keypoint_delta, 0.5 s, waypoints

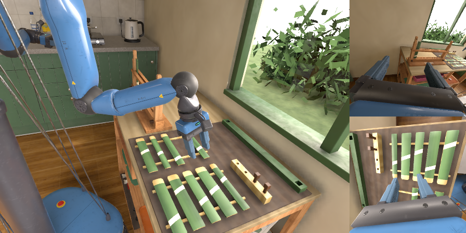R 108 421 503, 30 95 -5, -79 22 -58, 49. L -646 295 1278, 98 14 10, 11 0 -99, 94. Base. Camera 589, 4 52 86, 100 -7 0

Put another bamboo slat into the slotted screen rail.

R534606330439526498420497525 L500500500 B500500500
